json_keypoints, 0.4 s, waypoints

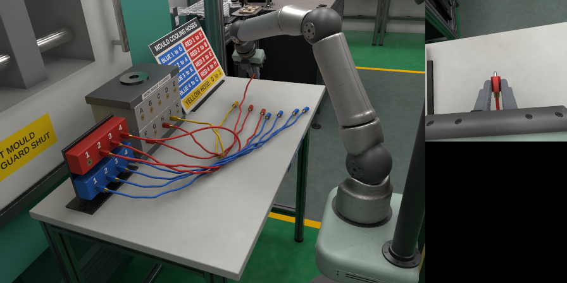R 490 -414 89, -4 -50 -87, -100 9 0, 16. Base. Camera 47 943 664, 37 -77 -52, -92 -39 -8
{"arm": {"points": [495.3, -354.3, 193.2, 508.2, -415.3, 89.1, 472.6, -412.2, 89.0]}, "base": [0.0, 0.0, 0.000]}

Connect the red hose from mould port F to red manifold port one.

{"arm": {"points": [473.2, -305.0, 266.6, 489.2, -363.4, 162.4, 469.3, -365.3, 162.4]}}
